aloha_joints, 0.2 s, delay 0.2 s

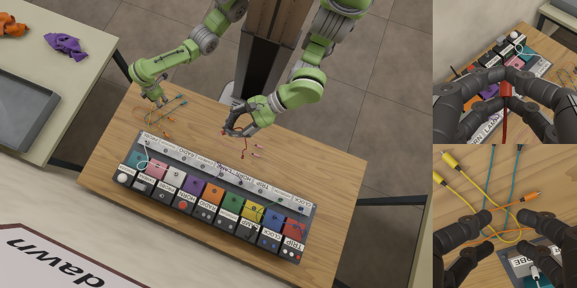R joints 25 -25 72 65 60 -147 -36, 419 -355 165, 0 0 -100, 34 94 0, 23, tips 18 -20 147, 18 20 147, -18 20 146, -18 -20 147. L joints -3 -17 96 71 83 -131 117, 522 33 507, 53 -58 -62, -74 -67 0, 0, tips 18 4 145, 18 -5 145, -18 -8 147, -18 10 147. Torso joints 788. Base. Camera 754 89 1237, -23 -10 -97, -40 92 0
[-0.056, -0.302, 1.682, 1.233, 1.442, -2.293, 2.034, 0.00, 0.018, 0.004, 0.145, 0.018, -0.005, 0.145, -0.018, -0.008, 0.147, -0.018, 0.010, 0.147, 0.440, -0.440, 1.264, 1.135, 1.040, -2.565, -0.627, 0.19, 0.018, -0.020, 0.147, 0.018, 0.020, 0.147, -0.018, 0.020, 0.146, -0.018, -0.020, 0.147, 0.788, 0.000, 0.000, 0.000]

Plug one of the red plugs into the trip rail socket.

[-0.057, -0.302, 1.682, 1.233, 1.442, -2.293, 2.034, 0.00, 0.018, -0.019, 0.130, 0.018, 0.030, 0.121, -0.018, 0.031, 0.120, -0.018, -0.030, 0.120, 0.440, -0.440, 1.264, 1.135, 1.040, -2.565, -0.627, 0.19, 0.018, -0.020, 0.147, 0.018, 0.020, 0.147, -0.018, 0.020, 0.146, -0.018, -0.020, 0.147, 0.788, 0.000, 0.000, 0.000]
